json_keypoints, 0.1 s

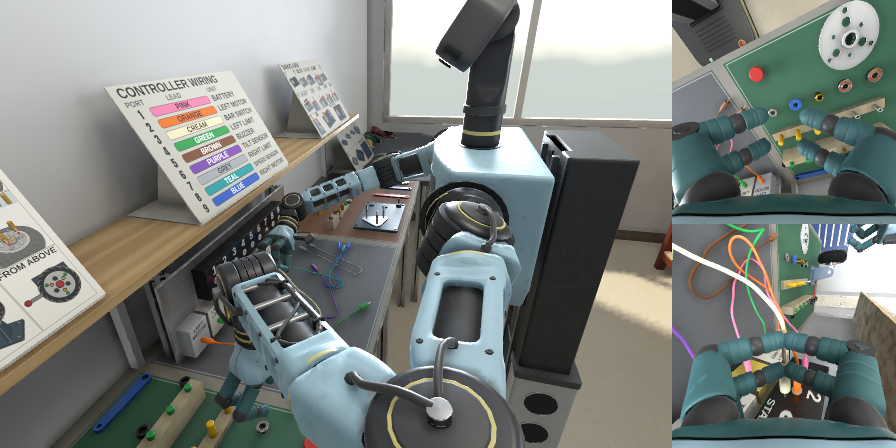R 515 -42 142, -2 91 -42, 0 42 91, 0, tips 19 -5 109, 19 6 108, -19 7 109, -19 -7 109. L 329 329 171, 0 0 -100, 38 92 0, 26, tips 19 21 109, 19 -21 109, -19 -21 109, -19 21 109. Base. Camera 99 666 660, 28 -85 -44, -96 -29 -4
{"right": {"points": [517.8, -150.4, 192.8, 514.9, -46.0, 132.9, 515.0, -37.5, 151.0], "thumb": [18.6, -5.2, 108.7], "index": [18.6, 5.8, 108.2], "middle": [-18.6, 7.3, 109.3], "ring": [-18.6, -6.7, 109.2]}, "left": {"points": [328.8, 329.6, 291.4, 338.0, 350.6, 171.3, 320.2, 307.9, 171.4], "thumb": [18.6, 21.2, 108.7], "index": [18.6, -21.3, 109.2], "middle": [-18.6, -20.9, 109.0], "ring": [-18.6, 21.2, 108.9]}, "base": [0.0, 0.0, 0.000]}

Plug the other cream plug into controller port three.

{"right": {"points": [541.7, -148.7, 191.6, 540.9, -44.4, 131.5, 540.9, -35.9, 149.6], "thumb": [18.6, 4.7, 100.6], "index": [18.6, -8.0, 95.9], "middle": [-18.6, -8.2, 95.7], "ring": [-18.6, 8.7, 95.6]}, "left": {"points": [328.7, 329.8, 291.4, 337.9, 350.8, 171.4, 320.0, 307.9, 171.5], "thumb": [18.6, 21.3, 108.5], "index": [18.6, -21.2, 108.6], "middle": [-18.6, -20.5, 109.1], "ring": [-18.6, 20.8, 109.0]}, "base": [0.1, 0.0, 0.000]}
